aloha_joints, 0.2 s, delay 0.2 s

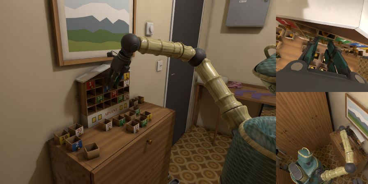R joints 141 33 69 94 -77 -87 71, 770 -134 237, 48 -14 -87, -29 -96 0, 29. Torso joints 387. Camera 368 634 468, 30 -90 -32, -94 -33 3
[2.454, 0.575, 1.200, 1.640, -1.341, -1.521, 1.248, 0.26, 0.387]

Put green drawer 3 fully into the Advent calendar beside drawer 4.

[2.443, 0.565, 1.189, 1.605, -1.346, -1.509, 1.222, 0.26, 0.387]
